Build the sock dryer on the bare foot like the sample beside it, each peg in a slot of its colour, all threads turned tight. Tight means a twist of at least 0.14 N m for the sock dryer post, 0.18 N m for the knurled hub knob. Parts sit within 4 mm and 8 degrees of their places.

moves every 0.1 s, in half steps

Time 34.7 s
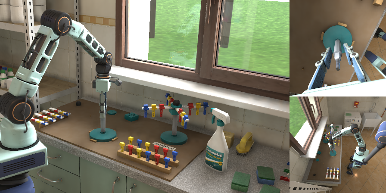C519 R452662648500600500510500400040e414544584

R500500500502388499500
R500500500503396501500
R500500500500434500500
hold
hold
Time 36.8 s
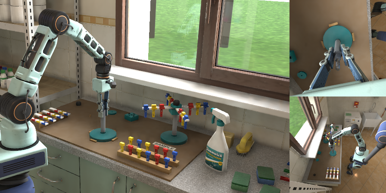C519 R452662647500600500438500422023e411544586

R501500502500618500500e476500518
R501500502500618500500
R501500502500618500500
R501500502500618500500
R501500502501618502500
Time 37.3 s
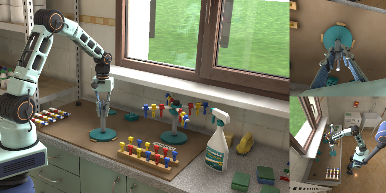C519 R451662647500600500402500522023e405544590

R502500503499618503500
R504500503498618501500
R504500503500620500500
R504500503500618500500e474504519
R504500503500620500500
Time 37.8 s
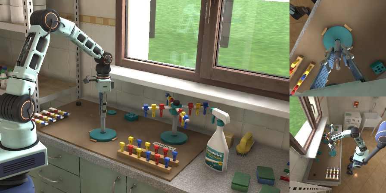C519 R451662647499600500477500597023e400545595

R503500501499618498500
R504500500499618498500
R504500500499620498500
R504502500497618499500
R504502500498618501500
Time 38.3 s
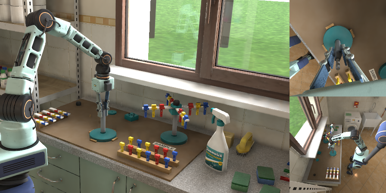C519 R451662648500600501577500563023e394546599

R503502498498618501500
R502502499498620501500e471516530
R502502499497620502500
R502502499497616502500
R502502499498608501500
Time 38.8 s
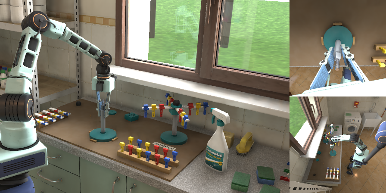C519 R452662648500600501591500459023e386550606

R502502499498596501500
R502502499498580501500
R500502500498562501500e477520524
R500502500500536500500
hold
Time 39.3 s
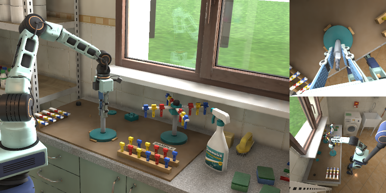C519 R452662648500600500557500418023e381554611

hold
hold
hold
R500502500500502500527
hold
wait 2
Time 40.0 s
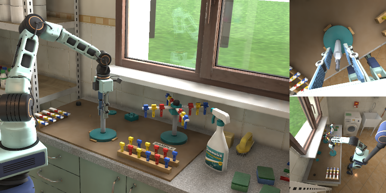C519 R452663648500600500556500417046e381554611

hold
hold
R500490500500488500500
R500472500500466500500
R500452500500444500500
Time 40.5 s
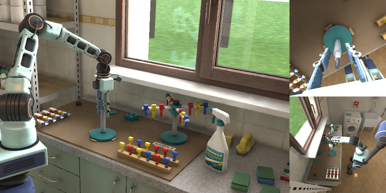C519 R452660648500600500566500425050e381552609

R499436498500426500500
R499430498500418500500
R502428499500416500500
R504434507498422501538
R509438520494434501500
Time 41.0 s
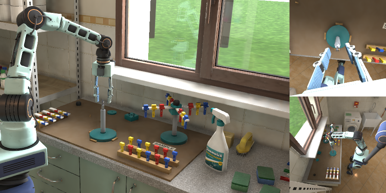C519 R452642648500600500599500489052e385544598

R520462539486438499500
R529498561482430496500
R535528576481422495500
R536544574482418492500
R534550566484418488500e508554555
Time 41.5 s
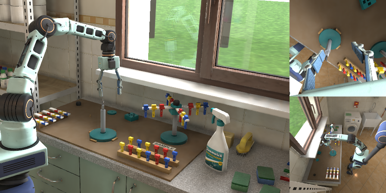C519 R460641664509599486584501555088e392556612

R532550562487416484500
R529552561489416481500
R531554560493414479500
R530554559497416479500
R528554560500416479500
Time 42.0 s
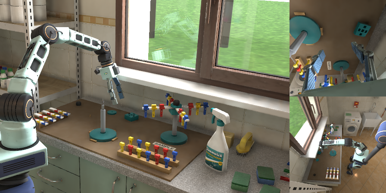C519 R468656680535593493519500598088e391564620

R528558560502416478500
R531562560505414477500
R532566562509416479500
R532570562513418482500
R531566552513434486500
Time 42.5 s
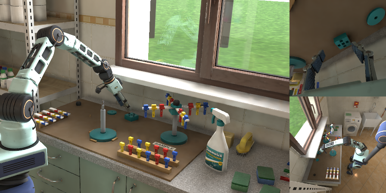C519 R477673697544585529443501582088e400565619

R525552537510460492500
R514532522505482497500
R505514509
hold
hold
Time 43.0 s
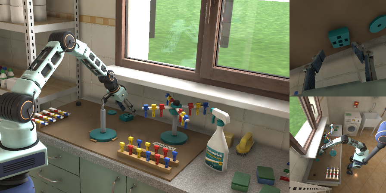C519 R481681703540582540429500570088e410569619

hold
R496500497
R476498493497500504500
R455496488493500508500
R451494486491500509500
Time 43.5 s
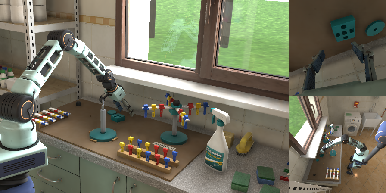C519 R476680701538584539429500570088e408567618

R458496487492500507500
R473498492
hold
hold
R502502499
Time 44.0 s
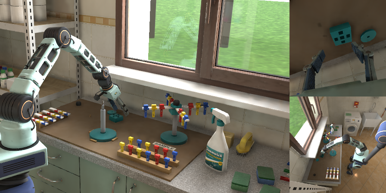C519 R470679700535586536429500570088e406565617

hold
hold
R480500497491500509500
R462498494484498516500
R459496495484498516500
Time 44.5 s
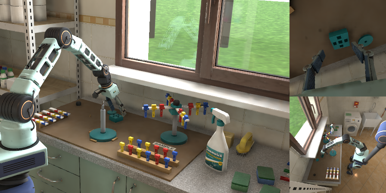C519 R465679698529591529428500570088e407565616

R463498495485498515500
R477500496491498509500
hold
hold
hold
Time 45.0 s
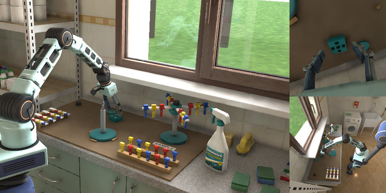C519 R461679698523594525428500569088e408565616

R506522506
R510542513
R511546512
R509534509
R505518504
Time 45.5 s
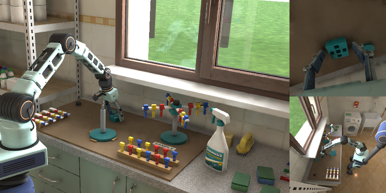C519 R463688700523594525428500569088e410572620

hold
hold
R500500500500500500460
R500500500500500500460
R500500500500500500460
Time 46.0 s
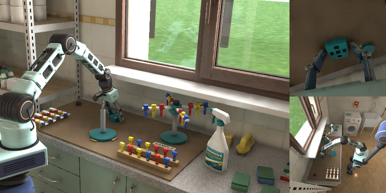C519 R463689700523594525428500569076e410572621

R500500500500500500460
R500500500500500500460
R500500500500500500460
R500496500500500500490
R499474498500500500490
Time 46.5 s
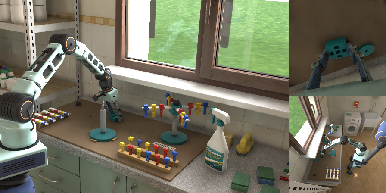C519 R463688700523594525428499569057e410572620

R500448496500504500490
R497422481500510500500
R492410465498514501500
R488408454499518498500
R487412443499520498500
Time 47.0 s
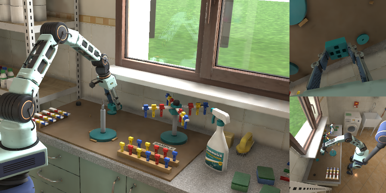C519 R461666692527594522436500577057e404559612

R485416435498522501500
R485420431498522501500
R484426426498522501500
R483428425498524501500
R484432422498524501500
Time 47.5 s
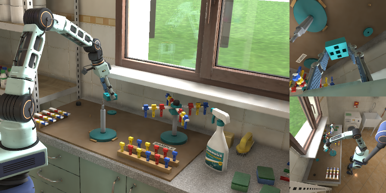C519 R456645673530594517454499589057e393544595

R482436418497522499500
R479440413497520499500
R481446412498520501500
R483464420498518501500
R486486433498514501500
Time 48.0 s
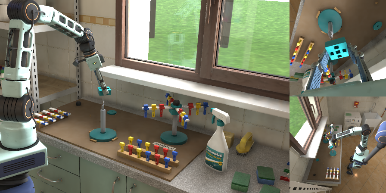C519 R451632651533594511470499595057e387534574

R491514459
R497530483
R501524497497502499500
hold
hold
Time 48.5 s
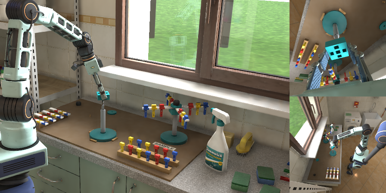C519 R451636647533594509473500596057e386534572

hold
R499508503
R499518503
R499526503
R499528503
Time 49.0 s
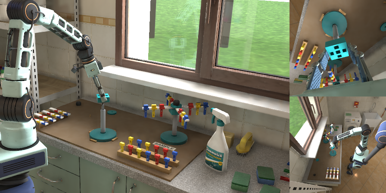C519 R450640647533594509473500596057e386534574

R500530500
R500532500
R500534500
R500532500
R500530500
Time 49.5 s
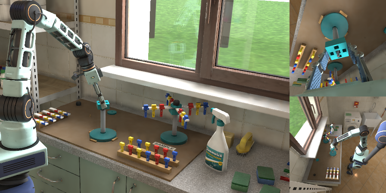C519 R450649647533594509473500596057e387535578

R499526498
R500516500
hold
R500502500501502502500
hold
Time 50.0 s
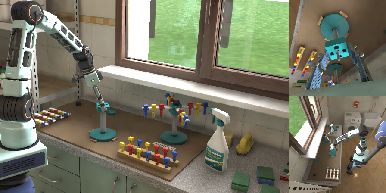C519 R450652647533594509473500596057e388536580

R500502500500500500500
hold
R500502500500500500523
hold
hold
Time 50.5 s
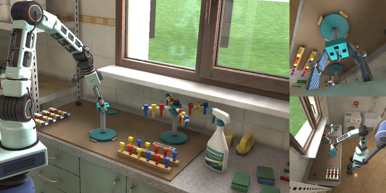C519 R450652647533594510473500596072e388536580

hold
hold
hold
R499496498
R492476498
R480452497
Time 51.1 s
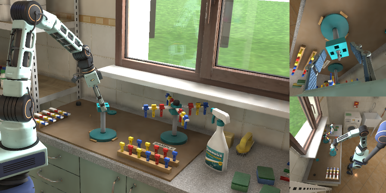C519 R450650647533594510473500596081e387535578

R461440499499506503500
R442440502497510504462
R421460514497514506500
R406484525498518508500
R400502530499522510500
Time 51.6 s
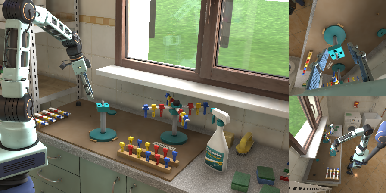C519 R432638650530595505484499599058e383533571

R400512530499522510500
R400518530499522510500
R403522531500524512500
R402526534500526512500
R404530533500524512500
